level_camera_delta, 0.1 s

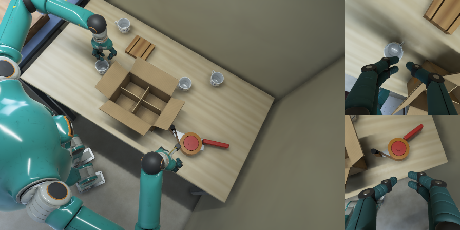R 108 1010 138, 36 91 19, 68 -12 -73, 22, tips 0 -20 146, 12 19 146, -12 19 146. L -205 1078 624, 0 100 -2, 100 0 -6, 15, tips 0 16 146, 12 -15 147, -12 -16 146. Base. Camera 1991, 10 95 30, 99 -11 0

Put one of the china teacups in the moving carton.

R500500500500500500501t500500500i500500500m500500500 L499519503501481505499i500500500m500500500 B500500500
